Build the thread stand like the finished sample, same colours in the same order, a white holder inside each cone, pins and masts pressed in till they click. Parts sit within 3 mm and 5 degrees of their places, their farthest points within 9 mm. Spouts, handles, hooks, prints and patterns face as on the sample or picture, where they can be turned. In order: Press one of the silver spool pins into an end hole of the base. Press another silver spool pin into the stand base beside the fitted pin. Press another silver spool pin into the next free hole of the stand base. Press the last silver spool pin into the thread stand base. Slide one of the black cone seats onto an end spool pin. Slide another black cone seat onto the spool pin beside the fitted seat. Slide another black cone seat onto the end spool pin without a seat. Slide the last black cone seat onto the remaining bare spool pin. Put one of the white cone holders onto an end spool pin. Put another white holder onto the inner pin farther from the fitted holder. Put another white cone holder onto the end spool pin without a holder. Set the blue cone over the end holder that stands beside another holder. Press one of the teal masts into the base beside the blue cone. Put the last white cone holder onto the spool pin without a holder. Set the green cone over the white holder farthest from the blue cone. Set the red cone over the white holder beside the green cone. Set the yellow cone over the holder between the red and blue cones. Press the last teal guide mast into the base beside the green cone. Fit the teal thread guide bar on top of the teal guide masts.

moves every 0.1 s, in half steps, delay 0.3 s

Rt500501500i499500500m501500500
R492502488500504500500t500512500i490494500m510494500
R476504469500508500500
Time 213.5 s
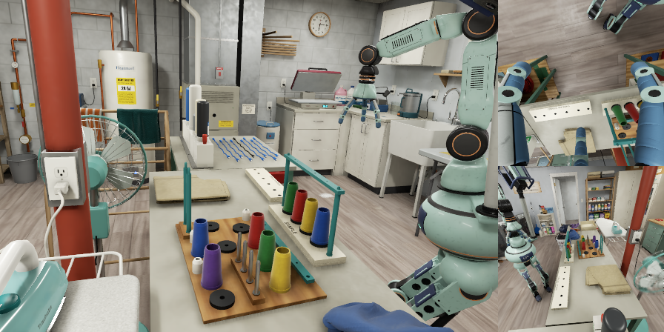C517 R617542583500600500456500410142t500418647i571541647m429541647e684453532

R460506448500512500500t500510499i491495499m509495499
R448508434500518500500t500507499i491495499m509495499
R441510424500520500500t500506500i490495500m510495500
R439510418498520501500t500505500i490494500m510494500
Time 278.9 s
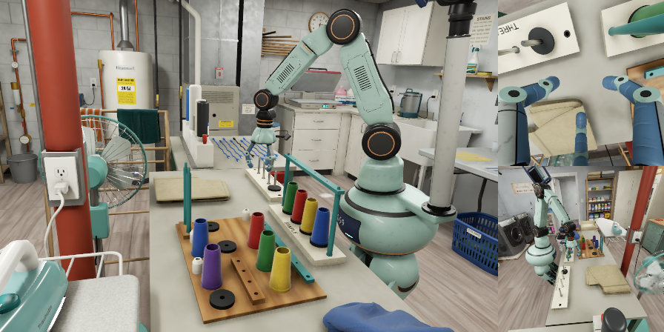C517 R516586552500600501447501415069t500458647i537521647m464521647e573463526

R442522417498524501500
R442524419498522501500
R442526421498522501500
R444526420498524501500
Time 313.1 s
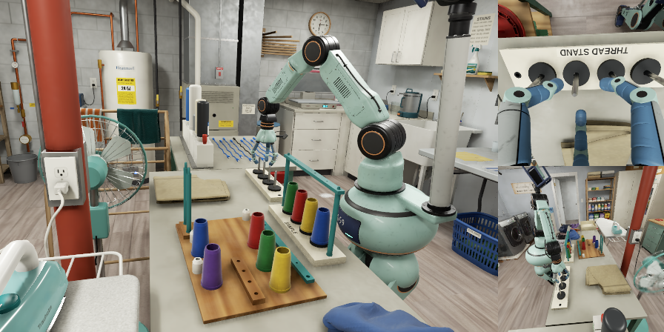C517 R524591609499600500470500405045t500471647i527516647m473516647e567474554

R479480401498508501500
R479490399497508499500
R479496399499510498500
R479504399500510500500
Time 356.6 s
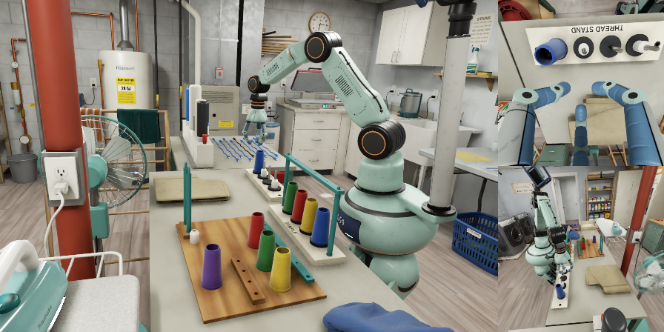C517 R512575610500600500471500404033t500476646i522513646m479512646e566473550

R461480399498502501500t500503499i496497499m504498499
R462482403t500506498i491495497m508496497
R462482403497502499500t500501500i499499500m502499500
R462482401498504501500t500497502i504502502m496502502
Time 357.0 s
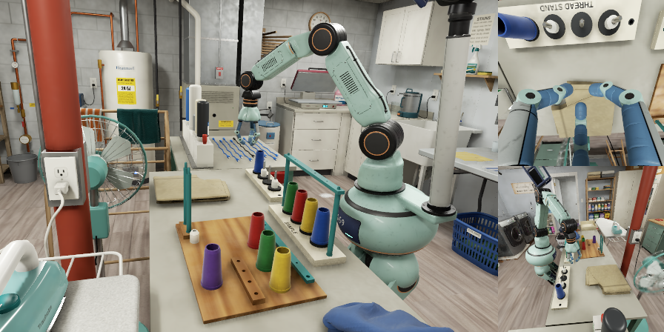C517 R502570585500600501468501405025t500479646i518510646m483510646e566469539

R460482402498504501500t500496502
R461480404i503502501
R460482402500502500500
R459482400500504500500
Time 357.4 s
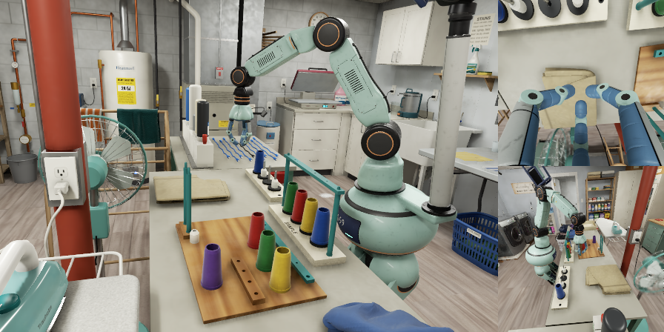C517 R495566565500600501467500406023t500480646i517509646m484509646e567467530

R462480401
R462480401498502501500
R462482401498502501500
R461484404498502501500
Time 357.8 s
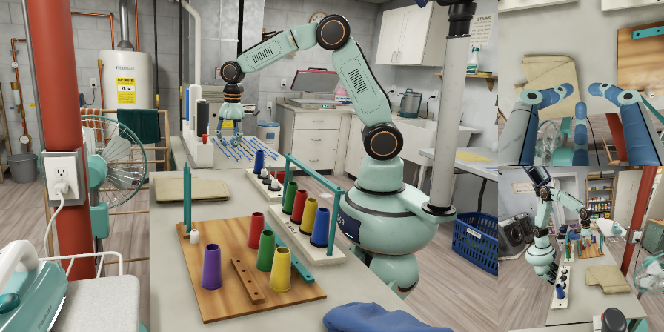C517 R485562540500600501464501407026t500479647i518511646m482510647e565467522

R460484402498504501500
R460484402
R459486400498502501500
R462488401500502500500
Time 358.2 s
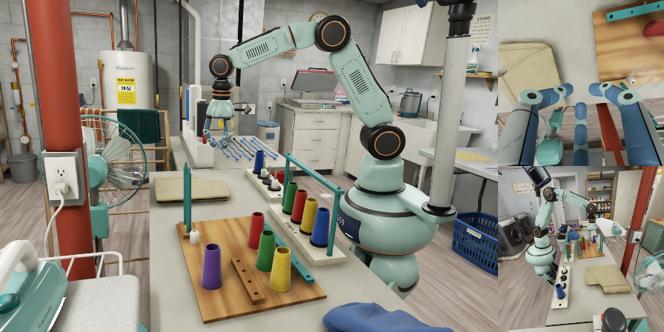C517 R478558521500600501463501407027t500479647i519511646m482510647e561470516

R462492401500504500500
R460496402
R467504416498502501500
R473512433
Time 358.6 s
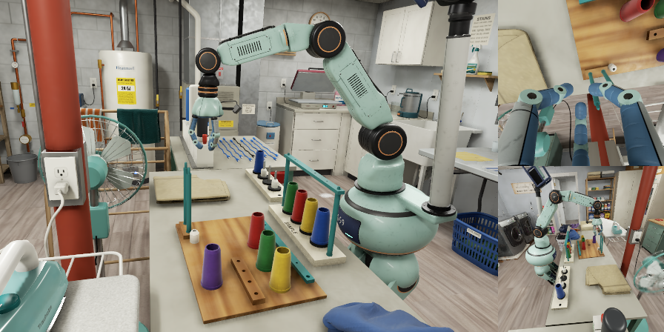C517 R469555499500600501461501408027t500479647i519511646m482510647e553477507

R484522461
R494530483
R498520496
R500506500
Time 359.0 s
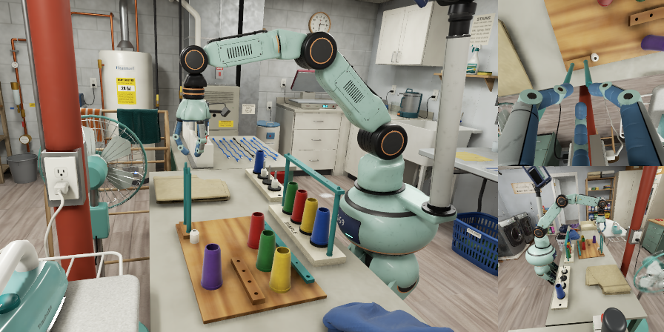C517 R463558481500600501459501409027t500479647i519511646m481510647e547484501

hold
R500500500
R500502500
R495510498
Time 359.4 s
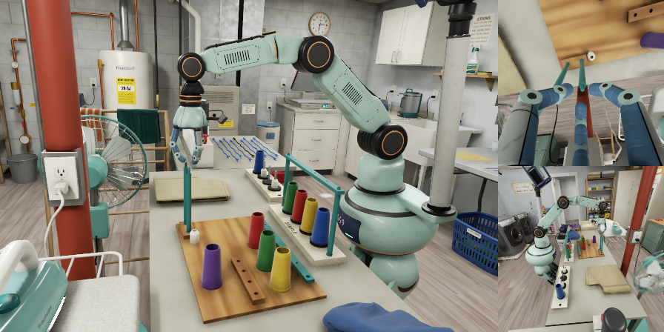C517 R463560480500600500459500409027t500479647i519511646m481510647e547485501

R491518495
R493536495
R496552497
R500566500
R500574500
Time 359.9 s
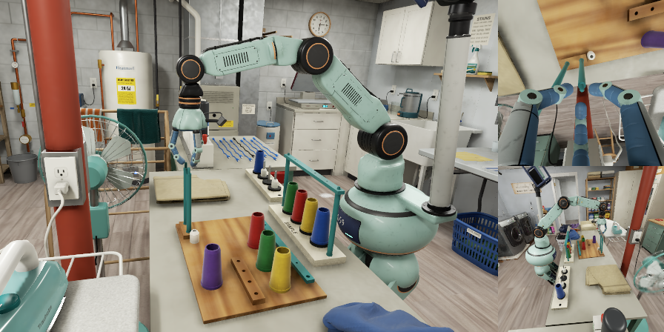C517 R461565480500600500459500409027t500479647i519511646m481510647e545487500

R498574501
R500572500t500505500i496498500m505498500
R500558500
R500540500t500505500i496498500m505497500
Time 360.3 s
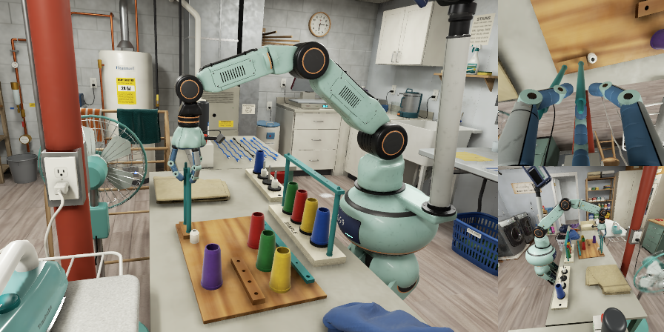C517 R461580480500600500459500409027t500479647i519511646m481510647e542491499

R500520500t500505500i496497500m505497500
Rt500505500i496497500m505497500
Rt500505500i496497500m505497500
Rt500503498i496498498m504497497
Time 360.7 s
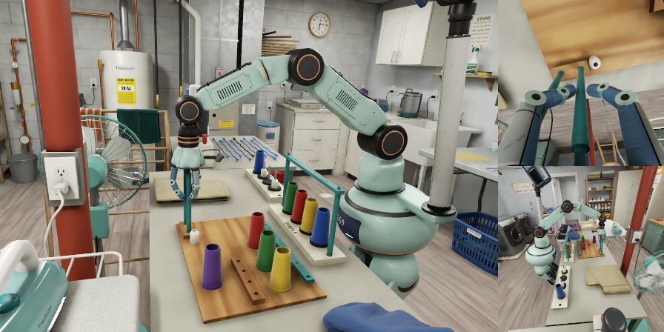C517 R461590480500600500459500409016t500484647i515509647m486508647e540494499

Rt500509495i488494493m512493492
Rt500515492i482490488m519489487
R500496500t500516491i480489487m520488486
R500474500i481489487
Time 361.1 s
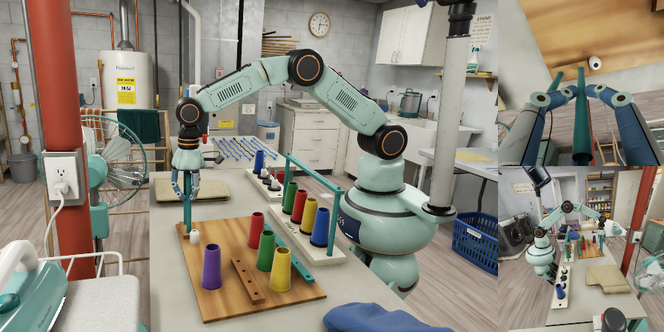C517 R461590480500600500459500409010t500487646i512507646m489506647e540494499

R501448502
R504422509
R507408519
R512406534
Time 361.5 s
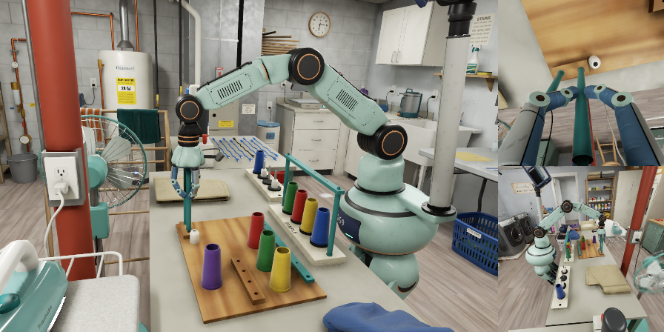C517 R461584480500600500459500409009t500488646i512507646m490506646e541492499

R517410554
R525428570499498498500
R528440582
R530454590502496499500
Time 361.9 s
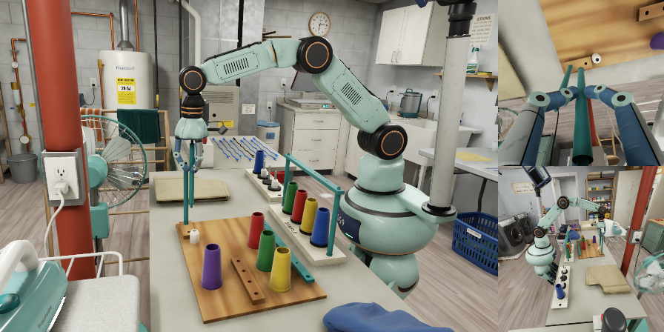C517 R464562489499600500460500409009t500488646i512507646m490506646e548483504

R532464595
R533476597500498500500
R534482599500498500500
R535488601502496499500
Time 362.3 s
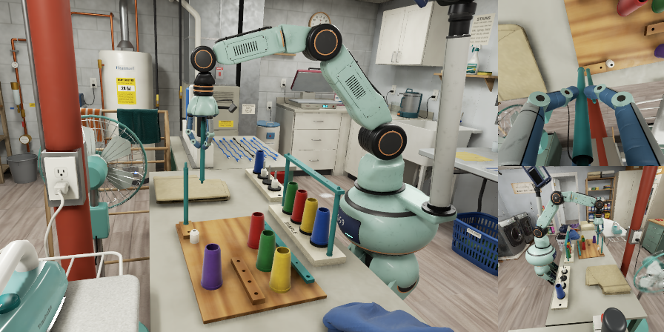C517 R471552510500600500462500408009t500488646i512507646m490506646e556474512

R535494601
R534498599502498499500
R535500601500496500500
R536500603
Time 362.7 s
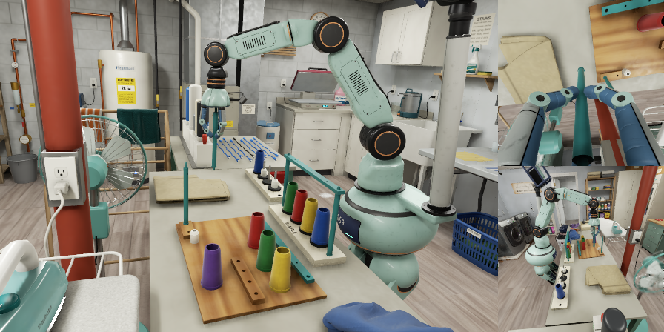C517 R478550532500600500464500407009t500488646i512507646m490506646e563469519

R535502601502498499500
R533502602502496499500
R533502602
R535504601501498497500
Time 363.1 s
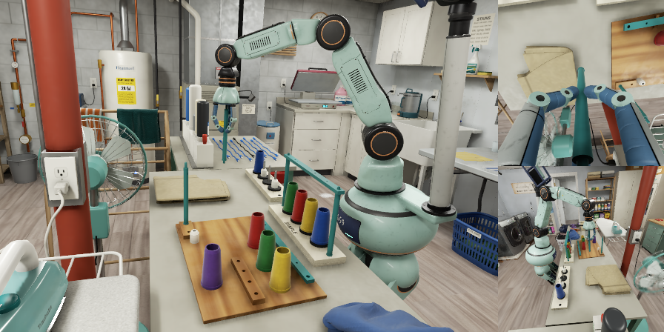C517 R485550552499600500466499406009t500488646i512507646m490506646e566467526

R534502599502498499500
R535502601502496499500
R535502601
R533502602500498500500
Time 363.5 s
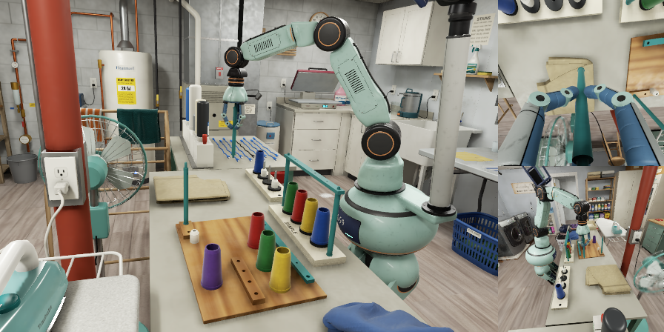C517 R493551578500600500468500405009t500488646i512507646m490506646e567467534

R532500600501496502500
R534502599
R535502601502498499500
R534502603502496499500
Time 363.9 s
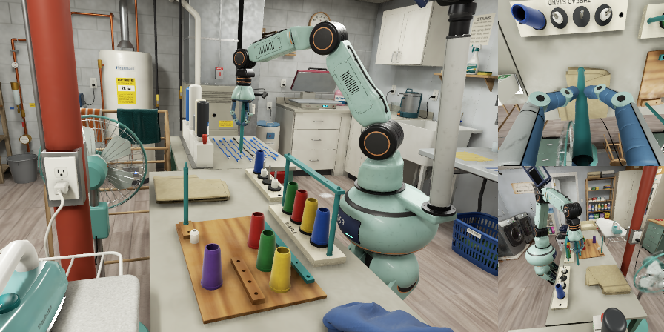C517 R500551598500600499471499404009t500488646i512507646m490506646e566470544

R534504603
R533508602500498500500
R533514597500496500500
R533528597
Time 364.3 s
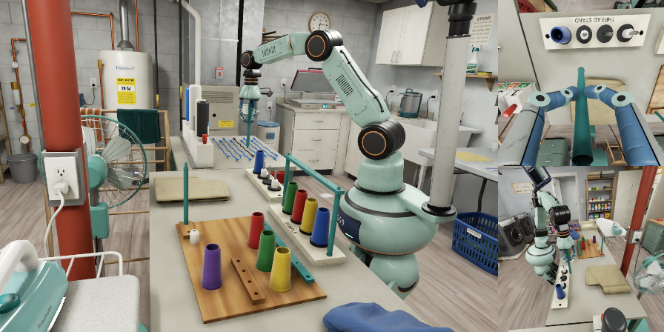C517 R507552621500600500473500404009t500488646i512507646m490506646e566477557

R530544590502498499500
R523560571
R518576551503498501500
R510588526
